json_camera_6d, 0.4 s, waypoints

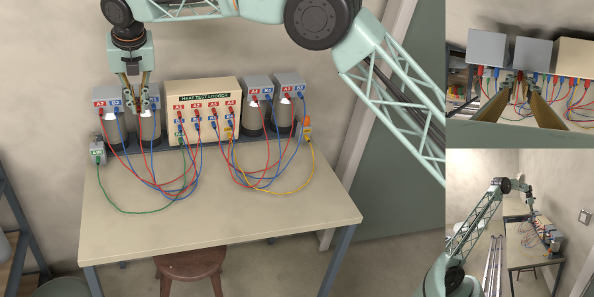R -260 -133 1155, -8 62 78, 98 -10 18, 12. Base. Camera 847, 4 -77 -63
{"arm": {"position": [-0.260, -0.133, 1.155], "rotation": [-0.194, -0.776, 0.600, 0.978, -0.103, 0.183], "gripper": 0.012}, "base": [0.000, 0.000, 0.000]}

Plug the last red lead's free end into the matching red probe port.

{"arm": {"position": [-0.261, -0.134, 1.156], "rotation": [-0.200, -0.787, 0.584, 0.976, -0.105, 0.193], "gripper": 0.000}, "base": [0.000, 0.000, -0.002]}
